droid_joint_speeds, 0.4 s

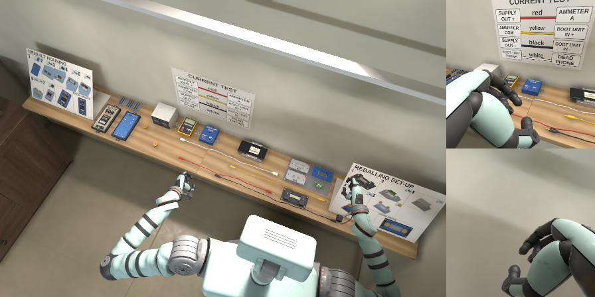R joints -8 55 0 132 23 -36 72, 433 -300 351, 68 36 -65, 72 -13 68, 10, tips 15 23 90, 15 56 92, 5 37 62. L joints -27 59 6 138 45 -50 98, 341 318 261, 39 -56 -73, -85 -52 -6, 11, tips 15 -23 90, 14 -56 92, 5 -37 63. Torso joints 443. Base. Camera -169 88 1592, 46 9 -88, 22 -98 1

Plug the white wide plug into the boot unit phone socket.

[-0.03, 0.01, 0.02, 0.00, 0.00, 0.04, -0.01, 0.87, 0.000, 0.000, 0.000, 0.000, 0.000, 0.000, 0.000, 0.000, 0.000, 0.00, -0.01, 0.00, 0.03, -0.01, -0.03, 0.02, 0.86, 0.000, 0.000, 0.000, 0.000, 0.000, 0.000, 0.000, 0.000, 0.000, 0.000, 0.058, 0.052, -0.391]
